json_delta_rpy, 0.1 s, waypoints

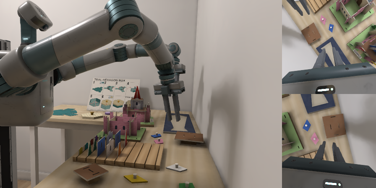R 693 -59 131, 22 7 -97, 75 -65 12, 30. L 751 192 213, -4 -21 -98, -75 66 -11, 30. Base. Camera 429 -990 340, 12 99 -11, 99 -11 3

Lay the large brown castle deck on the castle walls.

{"right": {"position": {"x": 36.6, "y": -16.3, "z": -23.3}, "rotation": {"roll": 0.4, "pitch": -2.5, "yaw": 10.2}}, "left": {"position": {"x": 23.4, "y": -36.4, "z": -40.5}, "rotation": {"roll": -1.7, "pitch": -0.1, "yaw": 6.6}}}
